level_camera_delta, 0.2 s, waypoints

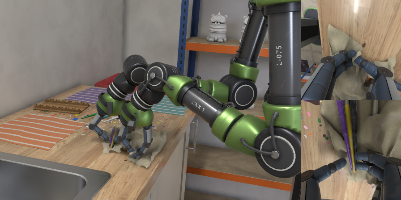R -100 411 992, 0 100 0, 100 0 -4, 16, tips 0 -17 130, 12 16 130, -12 16 130. L -17 405 902, 4 100 7, -97 3 25, 0, tips 0 14 143, 12 3 144, -12 4 145. Base. Camera 1330, 1 27 96, 100 -5 0

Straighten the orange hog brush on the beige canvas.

R500490500500502500500t500501500i500500500m500500499 L500501500500500500501t500483492i500512494m500513492 B500500500
